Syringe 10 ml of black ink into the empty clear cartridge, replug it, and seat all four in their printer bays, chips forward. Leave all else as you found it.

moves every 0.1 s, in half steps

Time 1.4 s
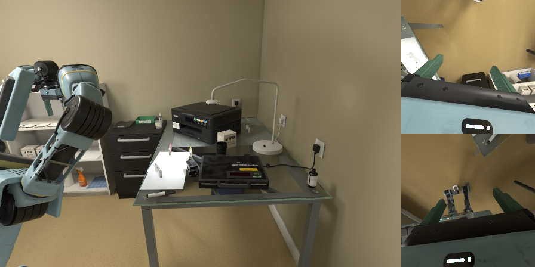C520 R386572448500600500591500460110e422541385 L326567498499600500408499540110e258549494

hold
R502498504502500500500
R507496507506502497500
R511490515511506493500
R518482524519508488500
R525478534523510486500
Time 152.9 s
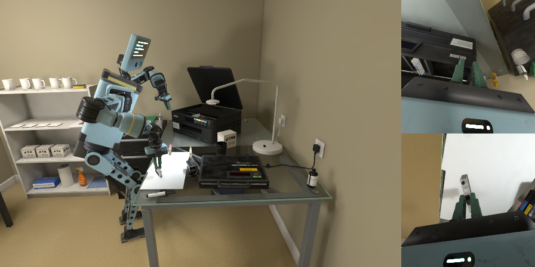C520 R434649514500600500587500550012e374557483 L426607683522595522430500571019e385537739

L431528517
L459522510
L482512504
hold
hold
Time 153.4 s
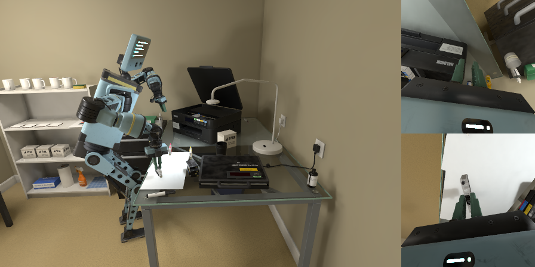C520 R434649514500600500587500550012e374557483 L418611685522595522429500571019e381539743

hold
R500490502
R501474506
R506450522500506500500
R510428539500514500500e496502500
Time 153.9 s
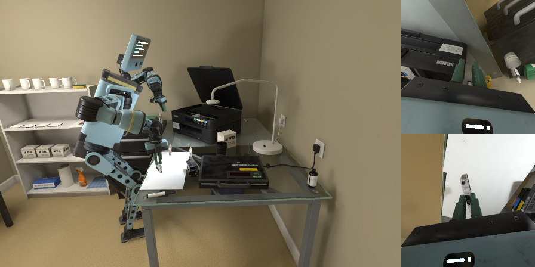C520 R435642517500600500588500547012e373556483 L418611685521595522429500571019e381539743

R518416565500520500500e518510498
R524416584500524500500e546514496
R528424598500526500500e578518498
R530432606500528500500e603522504
R531438612500528500500e624524514
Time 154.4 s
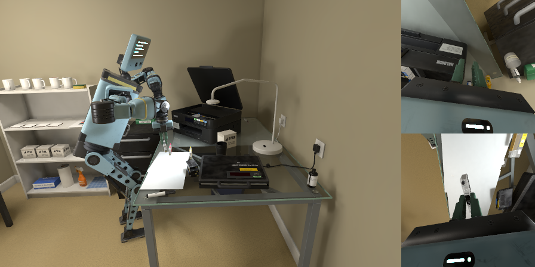C520 R442621541500600499597500525012e387560483 L418611685521595522429499571019e381539743

R531444616502526500500e638524531
R531448616502526500500
R531454618502528502500
R534458619502528500500
R534462619500528500500e634508596
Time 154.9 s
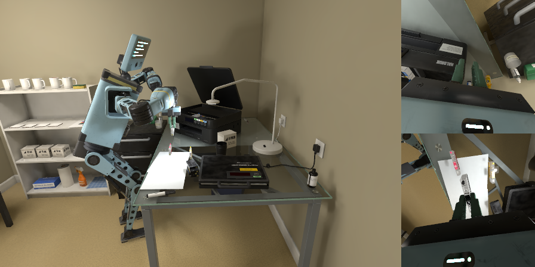C520 R451608572500600500600500501012e425566496 L419611685521595522429499571019e381539743

R534464621500528500500
R534466621500526500500
R532470621502526500500
R532474623502526500500
R534476623502528500500e558472619
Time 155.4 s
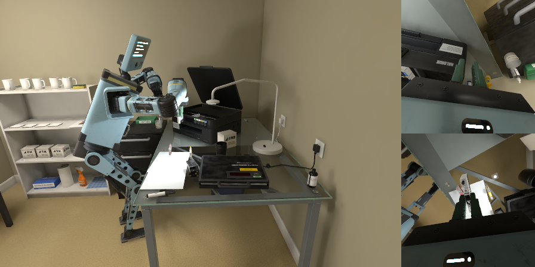C520 R459600601499600500598500479012e453565527 L419611685521595522429499571019e381539743

R534478625500528500500e546460618
R534480623502526498500e533464617
R532486625502526500500e524476620
R534486625502526500500
R536494625500526500500
